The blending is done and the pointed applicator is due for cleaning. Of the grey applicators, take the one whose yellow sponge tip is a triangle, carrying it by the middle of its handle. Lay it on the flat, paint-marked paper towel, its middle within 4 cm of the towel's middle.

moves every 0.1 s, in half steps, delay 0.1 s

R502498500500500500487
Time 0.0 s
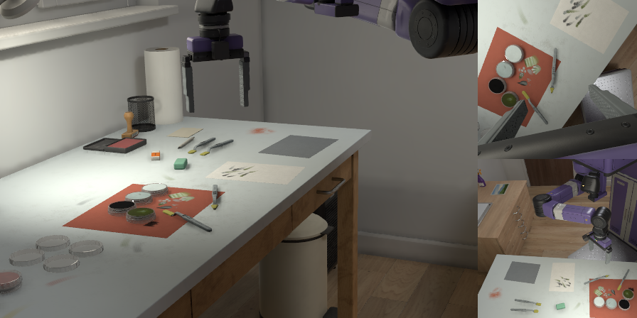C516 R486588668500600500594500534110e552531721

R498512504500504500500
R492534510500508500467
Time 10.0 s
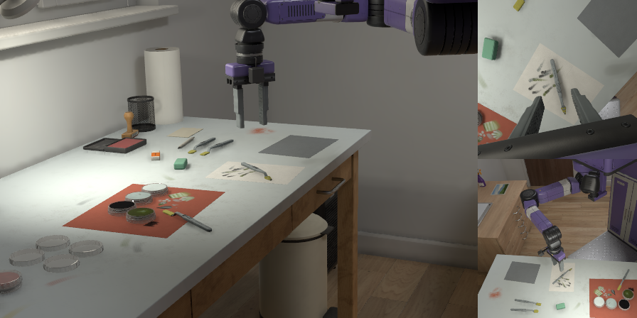C516 R505611722500600500591500542050e589542735

hold
hold
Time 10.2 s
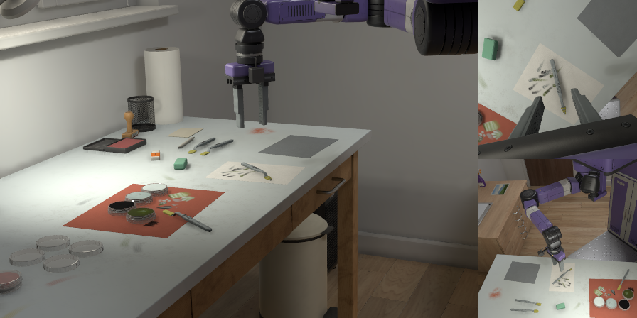C516 R505611722500600500591500542050e589542735

hold
hold
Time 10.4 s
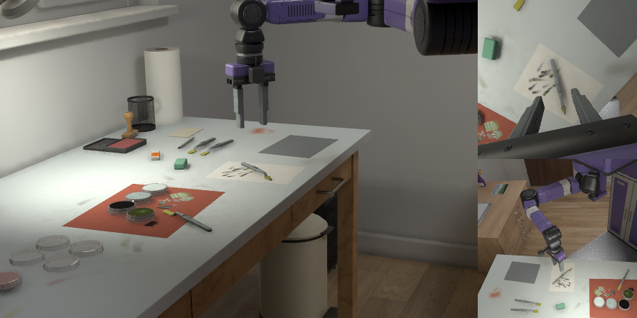C516 R505611722500600500591500542050e589542735

done
